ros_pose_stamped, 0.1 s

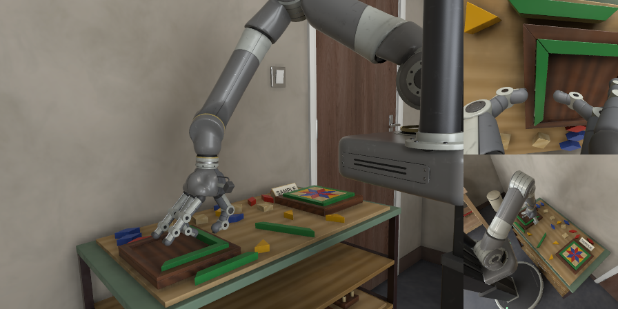R 424 372 852, -3 10 -99, -25 96 10, 45, tips 0 -35 158, 30 124 157, 0 33 160, -30 124 158. Base. Camera -400 635 1182, 91 -39 -14, -40 -92 -5
pose: {position: {x: 0.4242, y: 0.3719, z: 0.8523}, orientation: {x: 0.129, y: -0.990, z: -0.052, w: 0.007}}
gripper: {position: 0.0445}
thumb: {thumb_x: 0.0000, thumb_y: -0.0350, thumb_z: 0.1576}
index: {index_x: 0.0303, index_y: 0.1242, index_z: 0.1572}
middle: {middle_x: 0.0000, middle_y: 0.0328, middle_z: 0.1604}
ring: {ring_x: -0.0303, ring_y: 0.1239, ring_z: 0.1578}
base: {forward: 0.0000, left: 0.0000, turn_left: 0.000}

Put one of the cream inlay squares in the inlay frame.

pose: {position: {x: 0.4341, y: 0.3759, z: 0.8667}, orientation: {x: 0.122, y: -0.991, z: -0.052, w: 0.011}}
gripper: {position: 0.0441}
thumb: {thumb_x: 0.0000, thumb_y: -0.0342, thumb_z: 0.1583}
index: {index_x: 0.0303, index_y: 0.1240, index_z: 0.1574}
middle: {middle_x: 0.0000, middle_y: 0.0329, middle_z: 0.1603}
ring: {ring_x: -0.0303, ring_y: 0.1249, ring_z: 0.1568}
